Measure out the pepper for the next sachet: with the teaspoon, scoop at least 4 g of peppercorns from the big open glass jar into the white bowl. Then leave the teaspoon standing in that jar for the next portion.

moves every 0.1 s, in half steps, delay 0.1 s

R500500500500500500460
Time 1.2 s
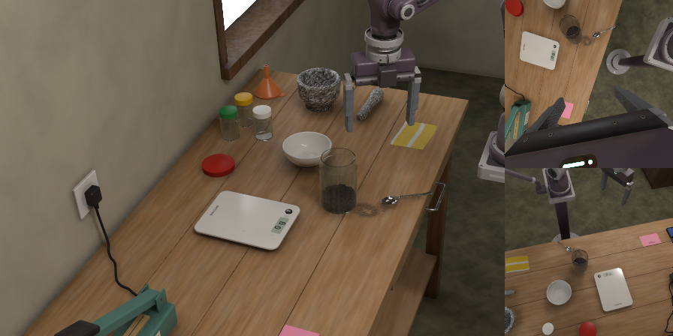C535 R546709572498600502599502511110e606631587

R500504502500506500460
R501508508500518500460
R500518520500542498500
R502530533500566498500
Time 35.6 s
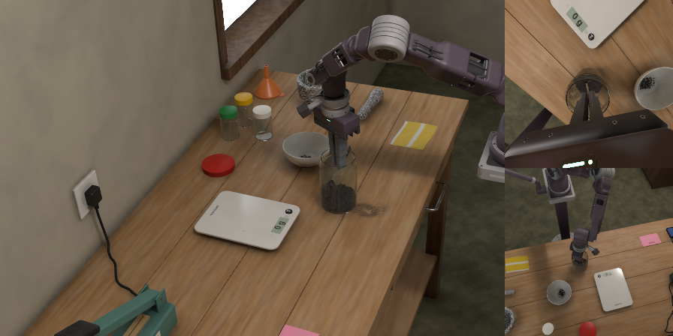C535 R532772633500600496442503582006e554668592

R516466511477500526500
R513468508480500523500
R512478510479500525500
R516488511477500528500
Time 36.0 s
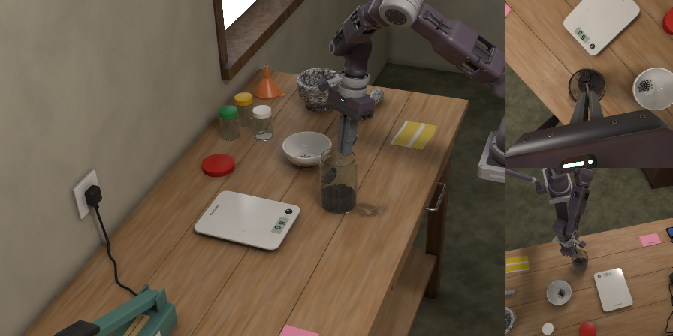C535 R535766636482597482442505581006e562658607

R518494513474500532500
R520494514474500534500
R520496516474500534500
R518496515474500534500
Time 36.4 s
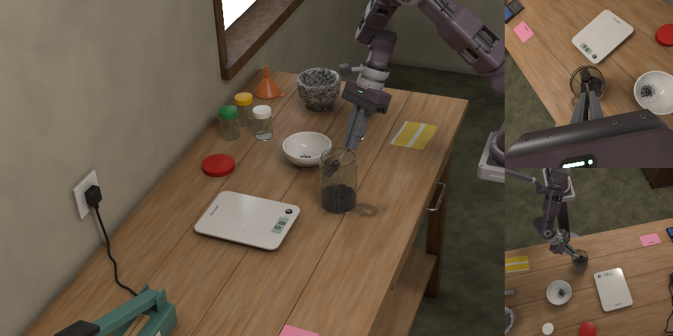C535 R539765638462586466441506580006e570658627

R514494513474500534500
R512492510474500534500
R509488506474500534500
R505486507474500532500
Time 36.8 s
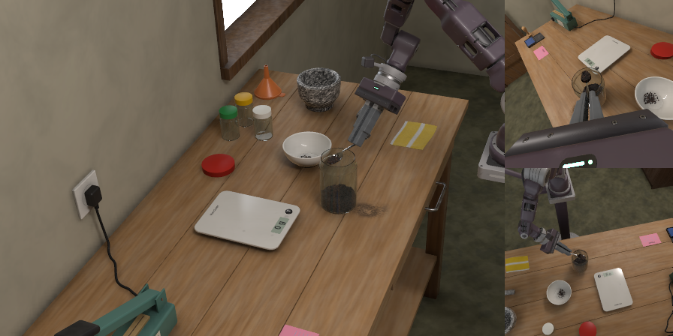C535 R541764640444567452439506579006e577664645

R497484520479502529500
R491486537484506522500
R486492567492510513500
R482502590497514504500
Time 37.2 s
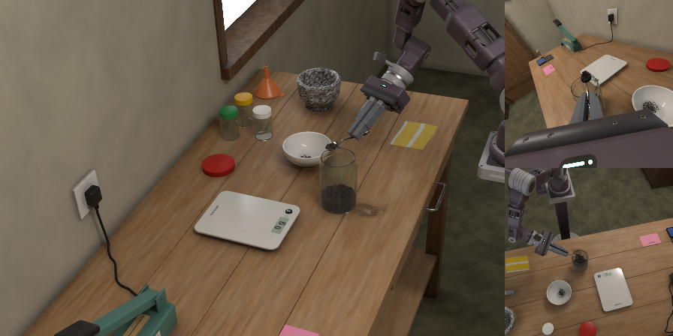C535 R540761647433552447441506581006e583672656

R478518602503516496500e500538524
R478532602503518492500
R478544600505518493500
R478548602505518493500
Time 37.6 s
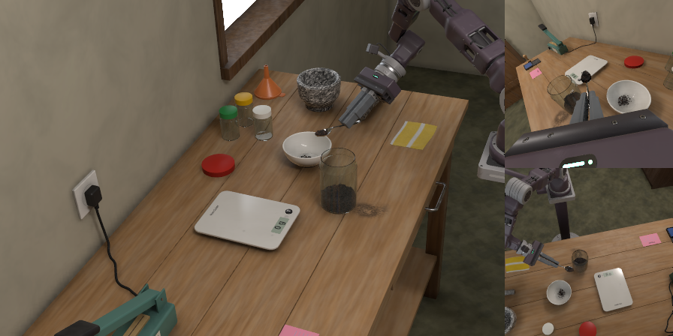C535 R536766667430555454449507586006e583681661

R476550601505518493500
R476550599505518493500
R479542584505516495500
R485532564505512497500
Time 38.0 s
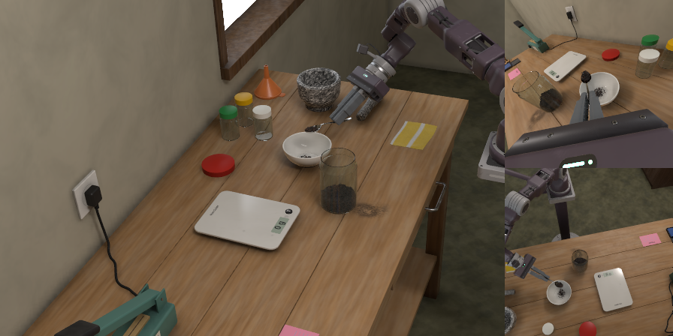C535 R531775685428558462458507591006e584694667

R492518535
R495508515502504498500
hold
hold
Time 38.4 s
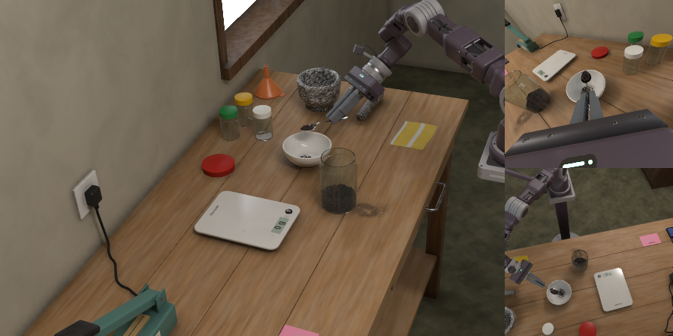C535 R530778690427560465461506592006e584698668

hold
hold
hold
hold
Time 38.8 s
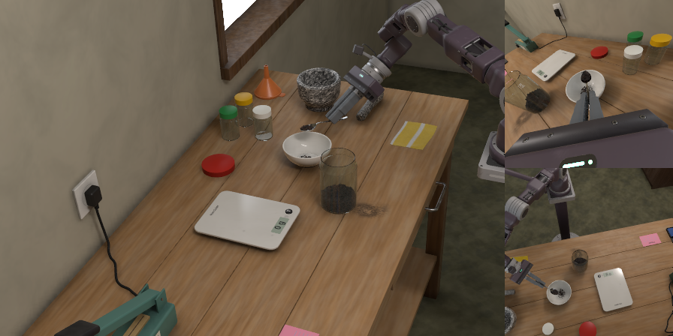C535 R530778690428560466461506592006e584697668

R502506500505500495500
R502512500512500488500
R500516498520500479500
R498514498525500472500
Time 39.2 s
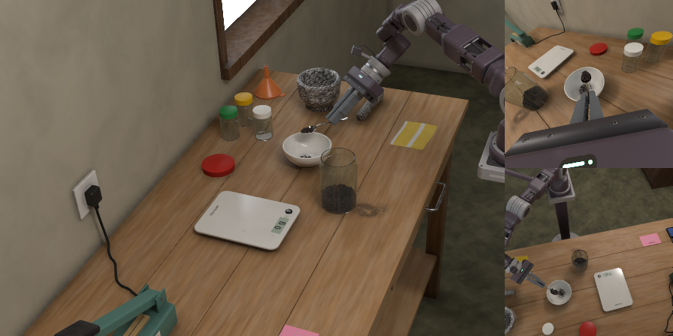C535 R530780690432567470462502592006e581694665

R496502497528500468500
R494488497530500467500
R493480495530500469500
R493480493528500468500
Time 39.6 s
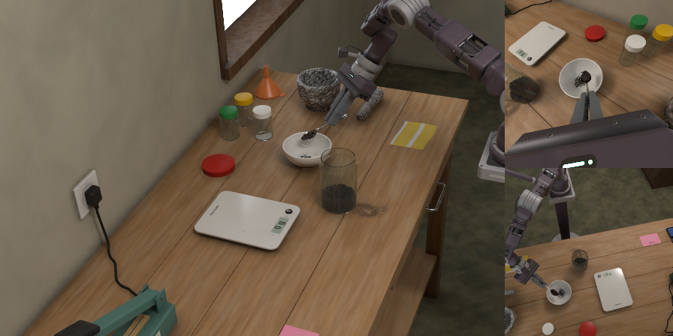C535 R529779689448584486461492592006e570683652

R492482490528500468500e438470414
R490482490528500468500
R488482490528500468500
R488484490528500468500
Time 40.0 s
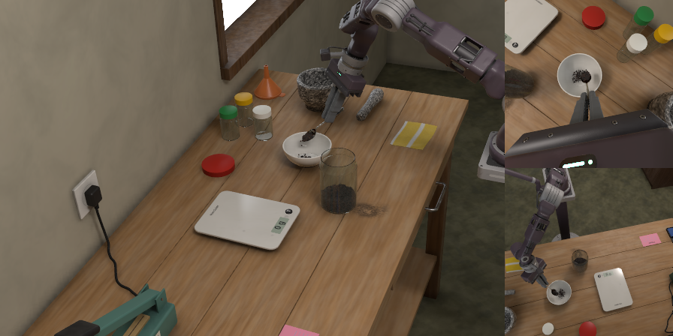C535 R528775687467595503459483590006e559678635

R486488487530500469500
R486492487530500469500
R484494485530500469500
R484496487528500468500
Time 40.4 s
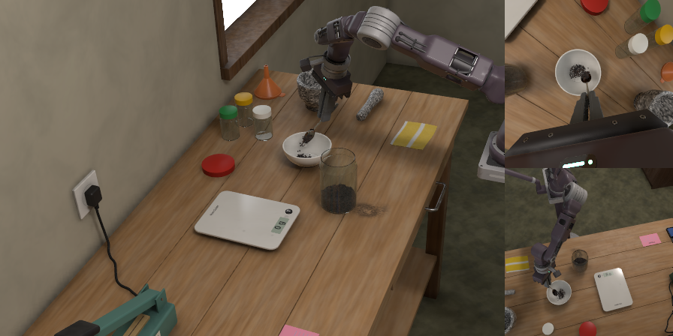C535 R525773685488597522454475585006e549682617

R482498485528500468500
R482500485530500469500
R483504483530500469500
R483504483530498471500
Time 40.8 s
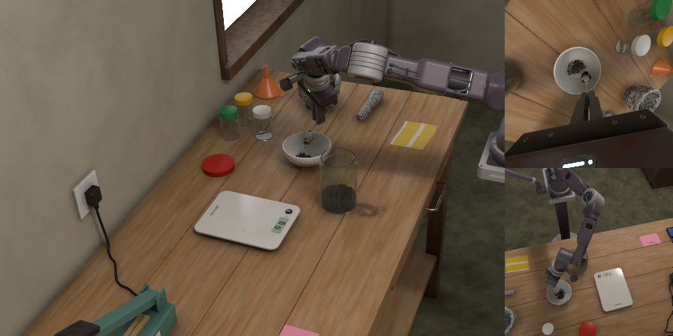C535 R522772682509591541448469580006e543695602

R487492479523498474500
R493470472516500478500
R505440460503500484500
R515418450492500488500
